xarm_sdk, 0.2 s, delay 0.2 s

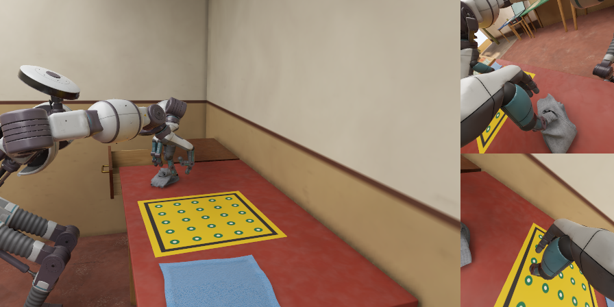R 721 -292 927, 0 0 -100, 99 15 0, 17, tips 21 31 153, 23 84 155, 8 54 93. L 646 -80 913, 1 1 -100, 43 90 1, 68, tips 21 -14 153, 30 -102 155, 6 -102 155. Base. Camera 655 -1689 1379, 18 95 -26, 98 -18 4
right.set_servo_cartesian([721.3, -291.9, 926.9, 179.8, -0.2, 98.5])
right.set_gripper_position(124)
right.move_thumb(21.3, 31.3, 153.3)
right.move_index(22.9, 84.4, 154.7)
right.move_middle(8.1, 53.7, 92.7)
left.set_servo_cartesian([646.1, -80.3, 912.8, 179.4, 0.5, 154.7])
left.set_gripper_position(486)
left.move_thumb(21.2, -13.7, 153.3)
left.move_index(29.8, -102.0, 154.7)
left.move_middle(5.8, -102.3, 154.5)
base.move(0.0, 0.0, 0.0)

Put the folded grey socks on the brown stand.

right.set_servo_cartesian([721.3, -291.7, 927.1, 179.9, -0.1, 98.5])
right.set_gripper_position(123)
right.move_thumb(21.1, 31.4, 152.6)
right.move_index(22.8, 84.0, 154.7)
right.move_middle(8.0, 53.9, 92.9)
left.set_servo_cartesian([643.1, -48.8, 897.5, 191.8, 0.2, 154.8])
left.set_gripper_position(489)
left.move_thumb(21.4, -13.3, 153.3)
left.move_index(29.8, -102.2, 154.8)
left.move_middle(5.9, -101.9, 154.5)
base.move(0.0, 0.1, 0.0)
